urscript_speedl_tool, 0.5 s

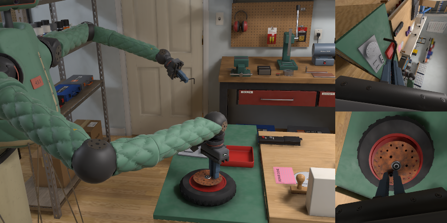R 150 726 1178, 0 100 0, -54 0 84, 11. L 78 557 1872, 58 48 -66, 25 -87 -42, 4. Base. Camera 809, -1 37 93, 100 4 0

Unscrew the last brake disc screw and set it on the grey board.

speedl(in_tool([0.001, 0.000, -0.001, 0.00, 0.01, 0.60]), a=5) # right
rq_move(221) # right
speedl(in_tool([0.000, 0.002, 0.002, 0.00, 0.00, 0.00]), a=5) # left
rq_move(255) # left
set_base([0.000, 0.000, 0.000])
